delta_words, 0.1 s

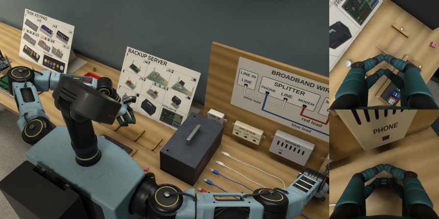R 599 1046 650, 47 81 35, 59 0 -81, 0, tips 19 -6 130, 19 7 130, -19 13 131, -19 -15 131. L -160 971 950, 39 92 2, 5 0 -100, 0, tips 19 7 130, 19 -7 130, -19 -7 131, -19 7 130. Base. Camera 1872, 0 69 73, 100 0 0

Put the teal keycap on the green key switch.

R right 1 up 12 open 1t500502499i500496498m500494498r500506498 L right 0t500498499i500505498m500504498r500497499 B500500500
